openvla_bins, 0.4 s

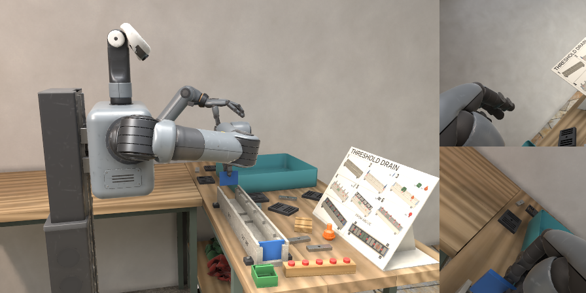R 36 106 1511, 0 97 24, -24 -24 94, 1, tips 16 37 124, 24 54 125, 6 55 124, -14 43 56. L 46 -113 1608, 50 85 14, -86 47 19, 96, tips 17 13 122, 29 -106 123, 6 -107 125, -18 -107 121. Base. Camera 565, 0 -98 -21

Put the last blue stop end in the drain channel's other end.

128 136 129 128 129 128 0 129 128 128 128 128 128 128 128 128 128 128 128 128 128 128 128 128 128 255 128 128 128 128 128 128 128 128 128 128 128 128 128 128 128
